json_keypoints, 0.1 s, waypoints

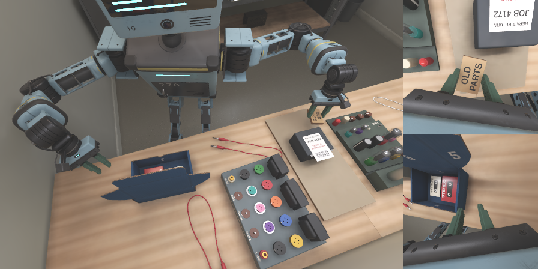R 523 -236 159, 15 38 -91, 56 -79 -24, 32. L 212 621 91, 15 1 -99, 3 -100 0, 49. Base. Camera 744 155 795, -50 -6 -86, -6 100 -3
{"right": {"points": [505.1, -281.6, 268.7, 508.6, -215.2, 165.5, 537.5, -256.4, 153.1]}, "left": {"points": [193.5, 619.9, 209.4, 212.7, 586.2, 90.8, 211.0, 655.1, 90.9]}, "base": [0.0, 0.0, 0.000]}

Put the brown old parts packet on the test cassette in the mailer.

{"right": {"points": [504.5, -280.9, 268.2, 508.9, -215.1, 164.7, 537.6, -256.5, 152.5]}, "left": {"points": [212.4, 581.1, 245.7, 231.1, 548.2, 127.0, 229.9, 615.3, 127.2]}, "base": [0.1, 0.5, 0.000]}
